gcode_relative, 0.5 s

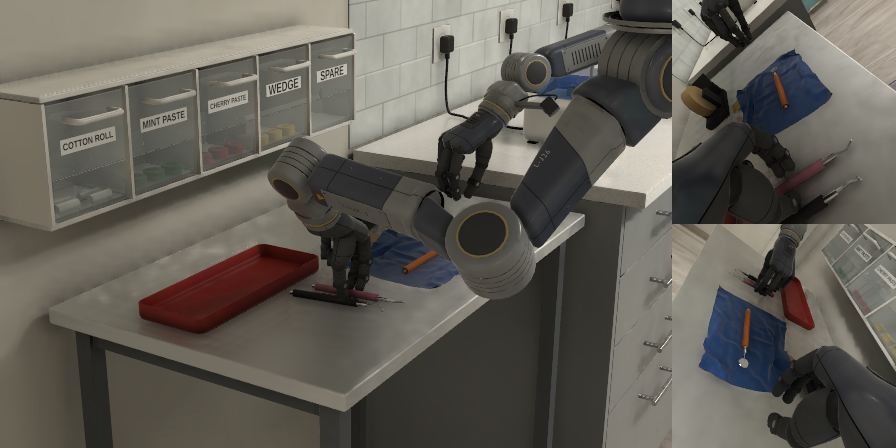R 445 -121 939, 11 7 -99, 50 86 12, 17, tips 15 31 124, 24 62 125, 6 63 125, -10 40 66, -21 39 60. L 490 221 875, 0 -1 -100, 0 100 -1, 21, tips 15 -29 124, 23 -65 125, 7 -65 125, -10 -40 66, -21 -39 60. Base. Camera -152 1496 1443, 44 -84 -31, -89 -46 -1

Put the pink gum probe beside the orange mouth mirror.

T1 G91 G1 X0.0 Y0.0 Z0.0 A0.0 B0.0 C0.0 S16.5
T2 G91 G1 X-0.2 Y0.2 Z-0.8 A0.0 B0.0 C0.0 S11.5
T2 M100 (thumb) 0.9 -5.1 -0.1
T2 M100 (index) 0.0 3.7 0.0
T2 M100 (middle) 0.0 5.1 0.0
